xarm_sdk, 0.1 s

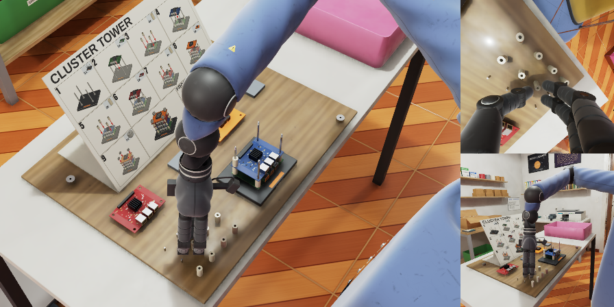R 471 179 44, -11 19 -98, -84 50 19, 14, tips 0 -19 177, 15 18 178, -15 18 178. Camera -79 463 1088, 51 -35 -78, -57 -82 0
arm.set_servo_cartesian([470.7, 179.2, 44.3, 168.7, 5.8, -122.1])
arm.set_gripper_position(80)
arm.move_thumb(0.0, -18.9, 176.5)
arm.move_index(15.2, 17.9, 178.3)
arm.move_middle(-15.2, 18.0, 178.2)

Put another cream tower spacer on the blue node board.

arm.set_servo_cartesian([470.9, 178.9, 37.4, 168.6, 5.9, -122.0])
arm.set_gripper_position(30)
arm.move_thumb(0.0, -13.9, 176.5)
arm.move_index(15.2, 12.0, 178.3)
arm.move_middle(-15.2, 13.0, 178.2)
